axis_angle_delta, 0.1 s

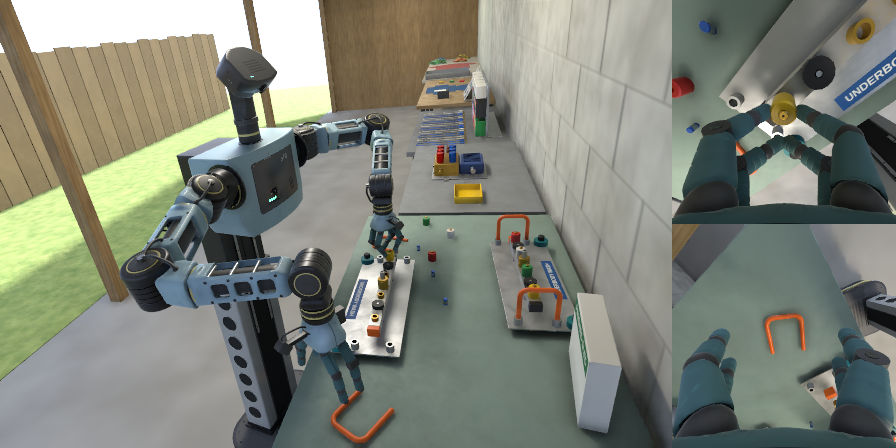R 459 -416 1020, 0 1 -100, -91 42 0, 112, tips 18 -65 131, 19 65 131, -19 65 131, -19 -65 131. L 351 188 936, 0 0 -100, -56 -83 0, 21, tips 18 18 130, 19 -19 131, -19 -5 126, -19 5 126. Base. Camera 797 -918 1607, -44 79 -43, 89 43 -12

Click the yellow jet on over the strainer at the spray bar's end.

right position: 0.0 0.0 0.0; thumb: 0.0 0.1 0.0; index: 0.0 -0.1 0.0; middle: 0.0 0.0 0.0; ring: 0.0 0.0 0.0
left position: 0.0 0.0 -0.2; rotation: 0.05 0.10 0.99 0.5; gripper: 1.7; thumb: 0.0 0.1 0.0; index: 0.0 -0.1 0.0; middle: 0.0 -0.1 0.0; ring: 0.0 0.1 0.0
